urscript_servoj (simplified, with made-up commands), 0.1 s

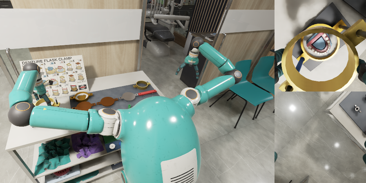R joints 131 118 -70 118 120 -114 -12, 324 -412 262, 0 0 -100, 67 74 0, 126, tips 0 -75 146, 12 74 147, -12 74 147. L joints 99 108 -68 90 -74 95 -142, 446 531 148, -1 0 -100, -86 -50 1, 97, tips 0 59 146, 12 -55 147, -12 -56 147. Torso joints 386. Base. Camera -382 333 810, 71 -36 -61, -39 -92 8
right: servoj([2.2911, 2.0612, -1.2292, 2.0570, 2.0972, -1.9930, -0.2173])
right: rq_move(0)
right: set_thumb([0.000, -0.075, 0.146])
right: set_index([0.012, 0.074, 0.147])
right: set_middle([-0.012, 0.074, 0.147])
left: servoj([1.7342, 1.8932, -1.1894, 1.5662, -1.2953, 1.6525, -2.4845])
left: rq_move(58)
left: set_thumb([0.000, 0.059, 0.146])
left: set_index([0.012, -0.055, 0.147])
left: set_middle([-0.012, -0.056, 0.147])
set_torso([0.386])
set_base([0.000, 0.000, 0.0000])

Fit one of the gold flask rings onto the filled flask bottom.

right: servoj([2.2908, 2.0625, -1.2297, 2.0571, 2.0968, -1.9927, -0.2187])
left: servoj([1.6542, 1.8992, -1.2291, 1.6125, -1.2930, 1.5241, -2.4775])
left: rq_move(89)
left: set_thumb([0.000, 0.023, 0.144])
left: set_index([0.012, -0.027, 0.146])
left: set_middle([-0.012, -0.026, 0.146])
set_base([0.000, 0.000, 0.0001])
